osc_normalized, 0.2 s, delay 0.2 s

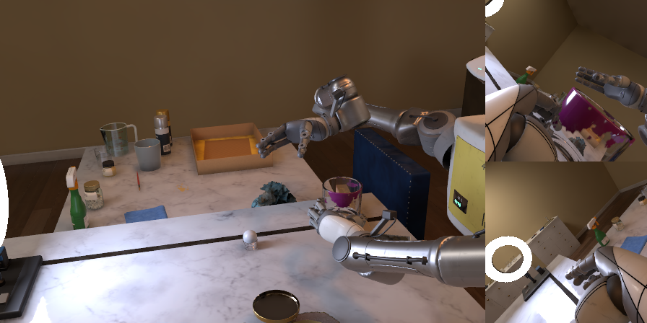R 570 -177 1171, 69 66 -31, 67 -74 -10, 104, tips 9 -11 133, 25 112 135, 7 112 135, -11 113 132. L 461 -20 1058, -46 -87 -19, -86 48 -15, 84, tips 11 -1 134, 25 -103 135, 7 -100 136, -11 -97 131. Camera 835 961 1619, -13 -92 -38, -98 17 -5

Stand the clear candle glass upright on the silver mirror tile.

[0.000, 0.000, 0.000, 0.000, 0.000, 0.000, -1.00, 0.000, 0.000, 0.000, 0.000, 0.000, 0.000, 0.000, 0.000, 0.000, 0.000, 0.000, 0.000, -0.237, 0.057, -0.079, 0.003, -0.006, -0.106, -0.33, 0.000, 0.000, 0.000, 0.000, 0.000, 0.000, 0.000, 0.000, 0.000, 0.000, 0.000, 0.000]
